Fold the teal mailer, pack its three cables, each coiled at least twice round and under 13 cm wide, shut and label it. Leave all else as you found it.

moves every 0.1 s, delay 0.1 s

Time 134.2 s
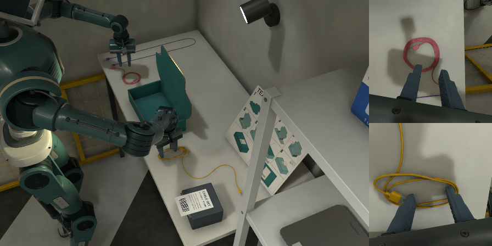C547 R485811500500600500429500430049e469715439 L432789612500600500401500516029e361725631

R501500497500444500500e501496501 L503513502500551501500
R502500497499444500500 L504516502500551500500
R502501498499443499500 L503520502500552500500
R501501498500443499500e501497501 L503522503500552500500
R500500497500444500500 L503523503501551500500
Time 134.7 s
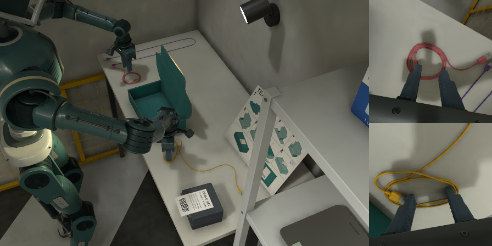C547 R485811499500600500525500403049e469713439 L434798613500600500456500590029e363726630

R501500497499444500500e501496501 L503523502501548500500
R501501497499443500500 L502521501500530500500
R501501498499443500500e501495502 L500517501500511500503
R501501497499444499500 L500512500
R502501497500444499500 L500508500500498500508
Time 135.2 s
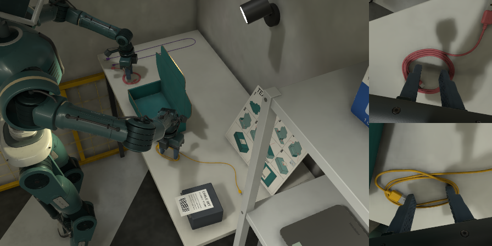C547 R486811498500600500597500474049e470711440 L435809614500600500510500599032e366729628

R502501496500444500500e501496501 L500504500500490500500
R502501497499443499500e501496502 L500501500500481500508
R501501498499443499500 L500501500500477500500
R501501498499444499500e501496502 L501501500500474500500
R502501499500444499500 L501501499500463499500e502502499
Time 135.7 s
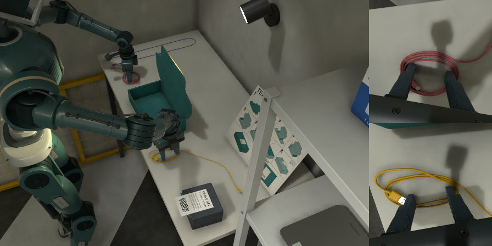C547 R486811497500600500570501571049e470709441 L435810614500600501482499598048e366731627

R502501500500443499500 L502500499500451499500
R501501500500443499500 L502500500500445499500
R501501500500443500500 L502501499499443500500
R501501500500444500500e501497503 L502500500499443500500
R501501501500444499500 L502500500500444500500
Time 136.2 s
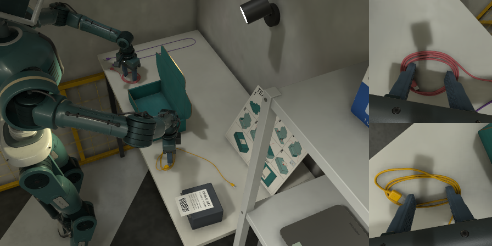C547 R487811496500600500473500596049e470708441 L436810614500600500410500544048e366734626

R501500501500443499500 L502501500501444500500
R500500501500448500490 L502500499500444499500
R500499501501474500500 L501500499500443499500
R500497501501503500490e500496500 L502500499500444500500e500505497
R500489500500518500497 L502501499500444500500
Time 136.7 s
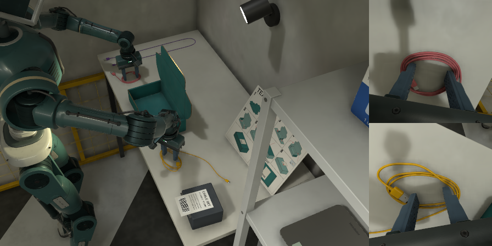C547 R487811497500600500415500552035e470707441 L436810613500600500418500443048e365738624

R500481500500525500504 L502500500500444499500
R500481499500537500500 L502501499500443499500
R500485499500549501503e500492496 L502501499500443500500
R501492499501554501500e500495498 L502501499500443500500e500507495
R501498499500555501503 L502501500500443499500
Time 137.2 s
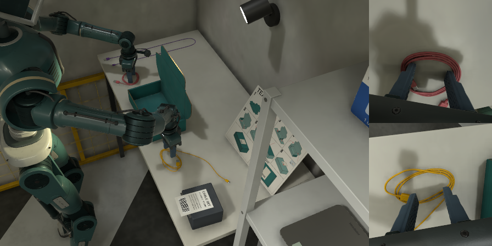C547 R487803497500600500466500594041e470703438 L437810613500600499509500400048e365742621

R500500499500556500500 L501501500500444499500
R500501499500555500500e500501500 L500501500500449500490
R501500500500555500500 L501500500500474500490
R501500500501556500505 L500497500500503500490
R500500499501556500500e499501496 L500489501500518500496
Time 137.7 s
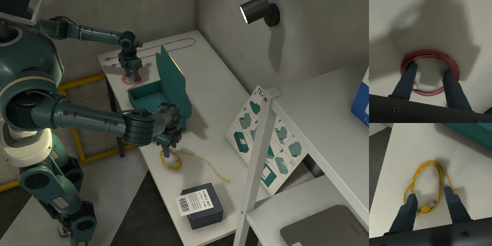C547 R487803496500600499564500577048e470704437 L438810613500600499574499433038e364745619

R500500499500555501503 L500480500500521500509
R500500499500555501500 L497479498500516500500
R500500499500555500500e500501500 L494481498500508500525
R500500499501555500500 L493483497500504500500
R501500500501555500505 L492484497500504500519
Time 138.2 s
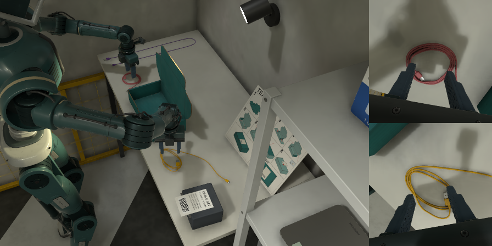C547 R487803496500600499599500484052e470705436 L436800613500600500554499416057e362741623

R501500499500556501500e499502498 L493484497500504500500
R500500499500556501503 L493484497500504501516
R500500499501556500500e500499499 L493484497500504500500
R500501499501555500500 L493485497500504500517
R501499499500555500500 L493488497500504500500
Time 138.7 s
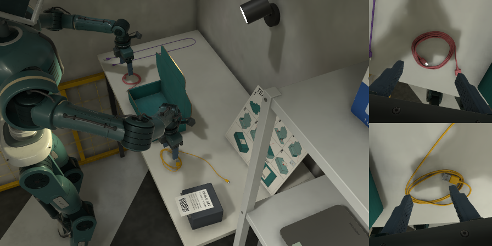C547 R487803495500600500536500407060e469706435 L432792611501600500547500412089e359737625

R501500499500555501505 L493493497500504500517
R501500499501556501500e500501500 L492498497500504501500
R500500499501555500503 L493500497500503501500
R500500500500555500500 L495500498500502500500
R500501499500552501500
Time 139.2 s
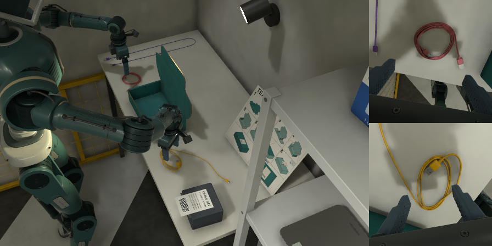C547 R488803495500600501438500422068e469707434 L428789609500600500541500409110e356736627

R501500500500533500500
hold
hold
hold
R499502500500499500487 L505506497500500500487
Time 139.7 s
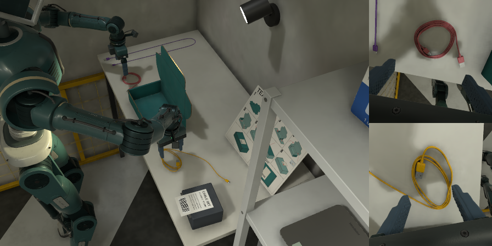C547 R488803495500600500412500452068e469708434 L428789609500600500541500409110e356736627

R499503499500498500474 L510512494500501500474
R499504499500497500500 L511515492
R499504499500497500473e501499503 L511514492500501500470
R498504500500497500500 L511514493500501500500
R499504500500497500478 L511514494500501500475
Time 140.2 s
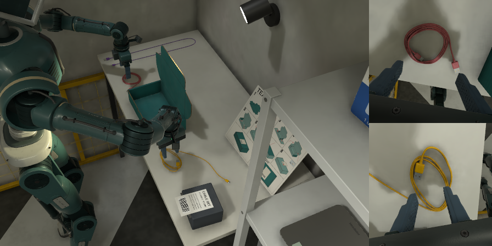C547 R487805494500600500415500448033e469708434 L433795606500600500539500408078e361740623

R498505500500497500500 L511515493500501500500
R498505500500497500500 L511514492500502500480
R499509500 L511514492
R500513500500499500503 L510515494
R500512500 L506517496
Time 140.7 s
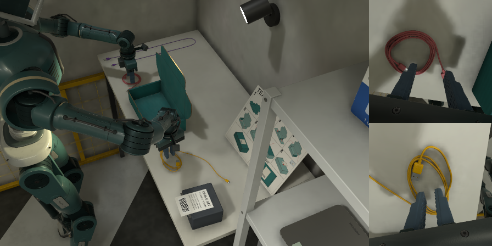C547 R486808494500600500417500444016e469711435 L439803602500600500537500407044e368744618

R500508500500499500518 L502518499500500500497
R501504500500491500500 L499514500
R500501500500482500532 L499509500500501499460
R500500501500477500500 L500505500
R500500501500477500530e501497502 L500502502500500500500
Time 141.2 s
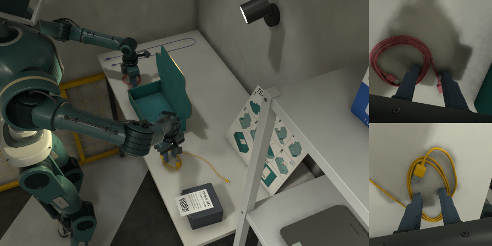C547 R486811494500600500429500430036e469712436 L440810601500600499536499407028e368746617

R500500501500477500500
R500500501500475500500 L499502503
R500500501500464500500e501496502 L499502503
R500500501500452499500
R501500502500446499500 L498502503
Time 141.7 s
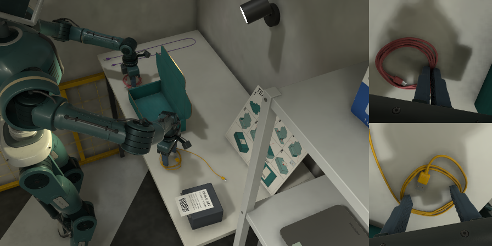C547 R487811495500600500478500403062e469710437 L440810602500600499536499407004e368746617

R500501502499445500500e501498504
R500500502499445500500 L498502503
R500500501500445500500e502496505 L499500503
R500500501500445500500 L498491503
R501500501500445499500 L499479502
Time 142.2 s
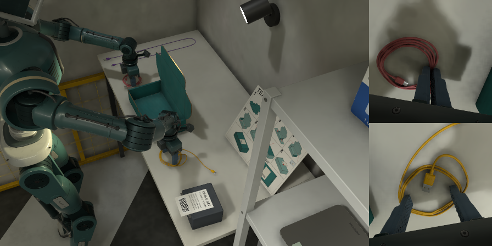C547 R487811495499600500572501431062e470709439 L440810602500600499537500407004e367745618

R500500501499445499500 L500468502e500486510
R500500501499445499500 L499461503500499500500
R500501501499445500500e501497504 L498457505
R500501501500445500500 L498455505
R500500501500445500500 L498453506500499500500
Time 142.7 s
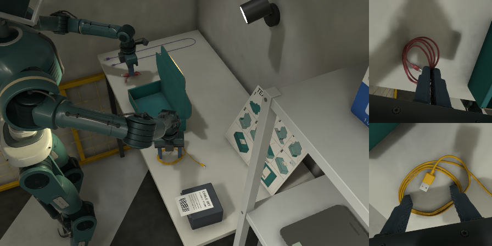C547 R487811496500600499597500526062e470708441 L439790604500600500537500407004e367738623

R500500501500445499500e499506498 L498453506
R501500501500445499500 L498454506
R501500501499445500500 L498457506500499501500e504475511
R501500501499444499500 L499473503
R500500501500444499500e501496502 L500491501
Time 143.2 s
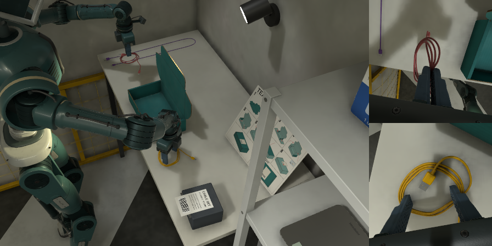C547 R487811497500600499527501596062e470710440 L438766607500600500539500408004e368727628

R500500500500445500500 L500500500499500500500
R500500500500446500500
R500500500500446500500e500498500
R500500500500450500490 L500501500
R500499500500475500490
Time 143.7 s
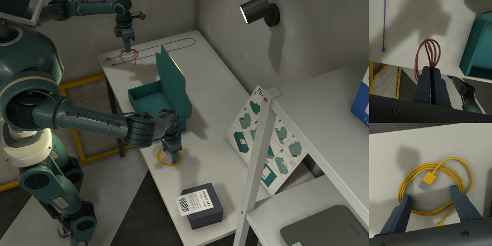C547 R487811497500600500432500574062e470708441 L438765607500600499539499408004e368727628

R500497500500503500490
R500489500500518500495e500492496
R499481500500525500506e500488494
R497479499500537500500e500486493
R496481498500549500511
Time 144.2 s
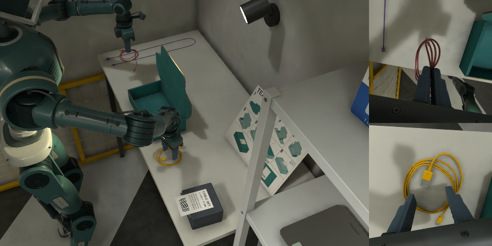C547 R486806497500600500445500584056e470704439 L438766607500600499539500408004e368727628

R495483497500555500500
R495483497501556500507e498491490
R494484497501556501500
R494484498500556501508
R494485498500556501500e498494492
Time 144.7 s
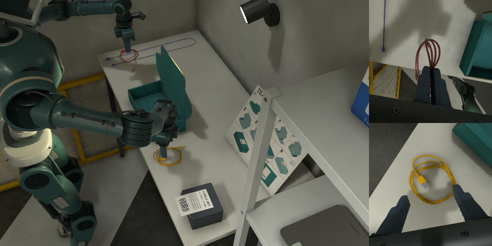C547 R484796495500600500543500590075e469700433 L438766607500600499539500408004e368728628

R495485498500556500508e498493493
R494488497500556500500e498496493
R494493497501555501508e498499493
R495497498501556501500e498500495
R495499498500556501507e499501497
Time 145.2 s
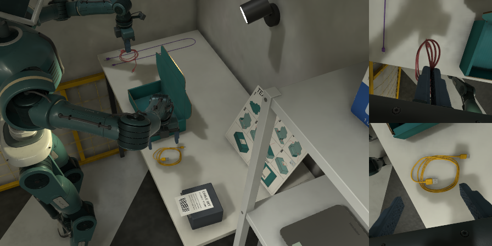C547 R481790494500600500600500508095e468698429 L438766607500600500539500408004e368727628

R494500498500556501500e499501496
R494501498500556500508e498503496
R495501497500556500500e498502494
R495500497501552500500
R496500499501533500500
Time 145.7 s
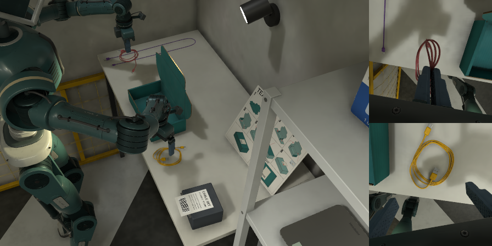C547 R478790493500600500557500418110e467699427 L438766607500600499539500408004e368727628

hold
hold
hold
R507506505500511500485 L509486484500499500500e515488500
R513512509500521501470 L517474468500497500500e529476499
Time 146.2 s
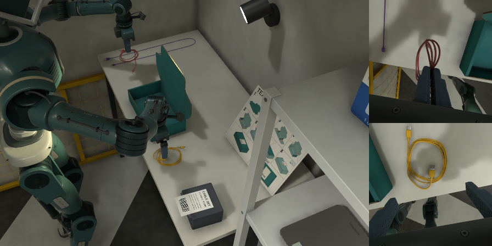C547 R477790493500600500539500408109e467701428 L438765607500600499539500408004e370726628

R514515511500525501500 L522472462501497499500e534472496
R513514512500525500468 L522479463e533474493
R511514513500525500500 L524488464501499497500e532484488
R511514513500525500471 L526496466501499496500e530495484
R512514513501525500500 L527500466501500495500
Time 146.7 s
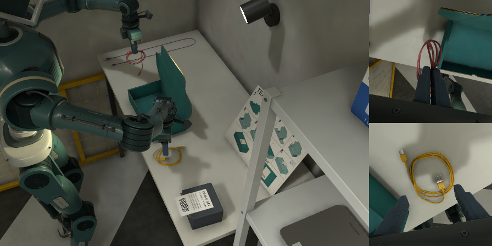C547 R484798499499600500493500400065e470706437 L450755587503600501542500409004e388715623

R512514513501525500474 L527501467502500495500
R512514512500525500500 L527502467502500495500
R511515511500523500500 L525505470502500496500
R507517507500515499500e500508512 L516514480501500497500
R502518503500505499497e500507510 L507524491
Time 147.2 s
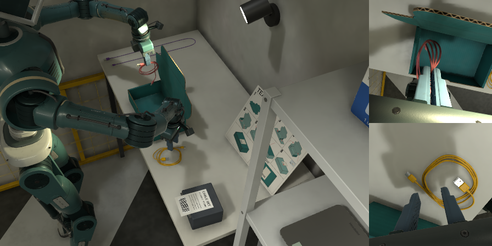C547 R490806506499600500450500413034e470713445 L465757570510599505542500409004e401717612

R500514501 L501530498
R500509500500500500468 L500532500
R500504499 L500532501
L499532501
L497531503
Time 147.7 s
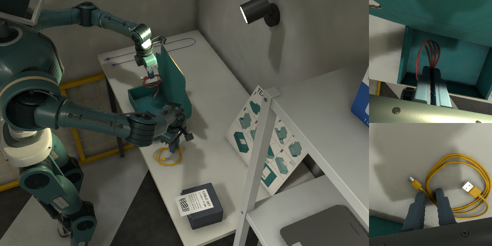C547 R490811506500600500448500415010e470715447 L465773569511599504542499409004e399725610

L495530505
L494530504e493509502
L496530500
L500528494
R500499501 L503527488
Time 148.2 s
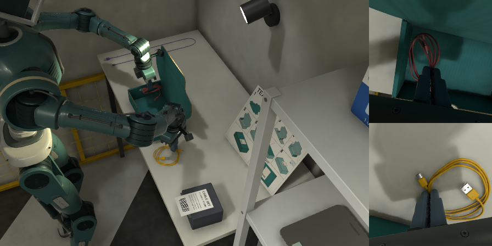C547 R490811506500600500448500415003e470715447 L463789570511599504543499410004e397731610

R500490500 L506525485
R500478499500499500500 L506523484
R499468498500494500500 L507521483500501499500
R497462496500489500500 L507521482
R497457495500486500500e500474484 L508520482
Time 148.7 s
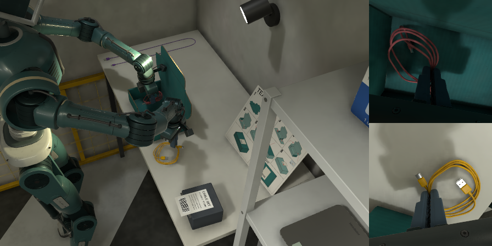C547 R490801505500600500454500411003e470708441 L466803562511599504542499409004e400738601

R496454494500484500500e499472484 L508517483500500500518
R496454493499483500500 L505510490
R496454493499483500500 L501503497500500500511
R496454494500483501500 L500499500
R496457495500484501500 L500495500500500500503
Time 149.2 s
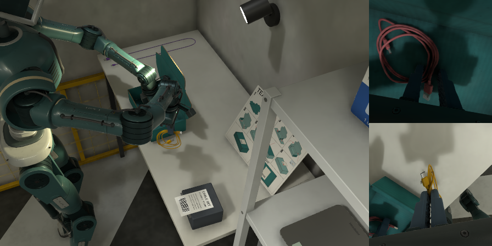C547 R488776502500600500482500402004e469695432 L469809556511599504542499409024e403739595

R498474497500490500500 L500484500
R499491499 L499474501500500500509
L496471503500500501500
R500501500 L491473504499500502513
L488474505498499503500e497488515
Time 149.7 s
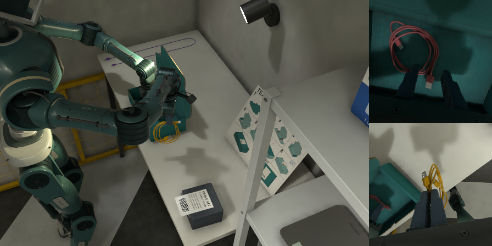C547 R487767501500600500494500400004e468692430 L468798557510599504542500409041e403735600

L486475506498499504516
L485476507499500505500
L485476507499500505516
L485475507498500504500
L486478507498500504500
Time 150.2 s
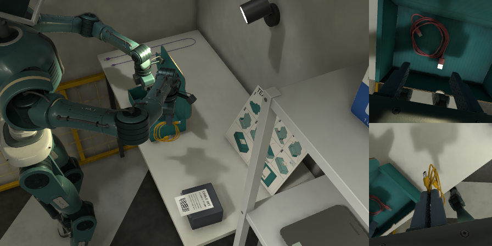C547 R487767501500600500494500400004e468692430 L460784560503600501542500409074e400730607

L491487504
L497495501
hold
hold
hold
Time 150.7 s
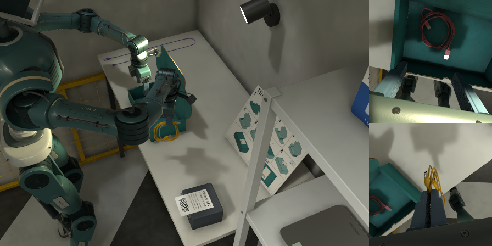C547 R487767501500600500494500400004e468692430 L457779562500600500542500409074e399729609

hold
hold
hold
hold
hold
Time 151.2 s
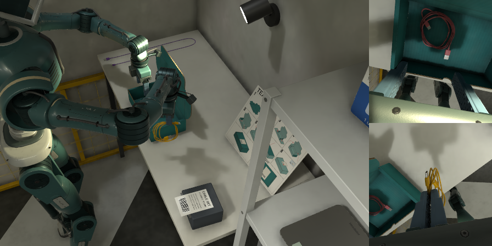C547 R487767501500600500494500400004e468692430 L457779562500600500542500409074e399729609

hold
hold
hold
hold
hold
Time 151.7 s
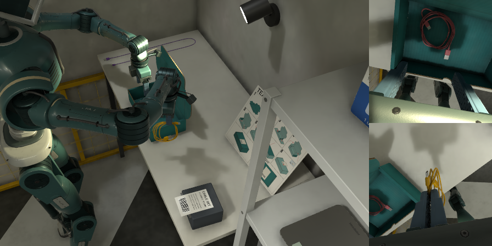C547 R487767501500600500494500400004e468692430 L457779562500600500542500409074e399729609

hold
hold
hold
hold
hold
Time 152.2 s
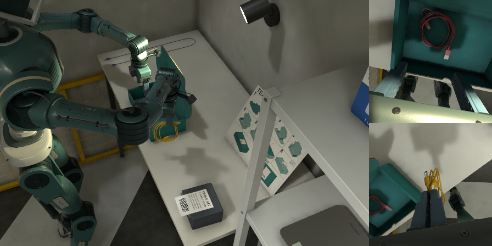C547 R487767501500600500494500400003e468692430 L457779561500600500542500409074e399729609

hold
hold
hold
L503506494500498500486
L505511488500496500472
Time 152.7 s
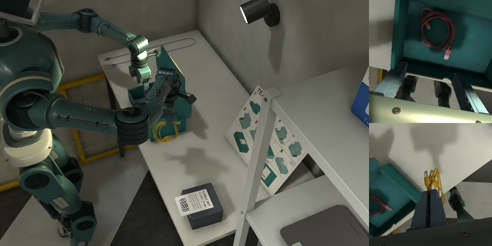C547 R487767501500600500494500400003e468692430 L457779561500600500543500410073e400729608

L506514485500496500500
L506514485500496500471
L505513485500496500500
L505513486500496500483
L505516489500497500500
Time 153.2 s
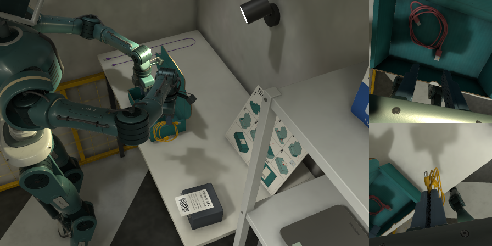C547 R487767501500600500494500400003e468692430 L460786553500600500550500413028e403733601

L503520493500498500500
L501523496
L500525499e497507497
L500526500
L500526500
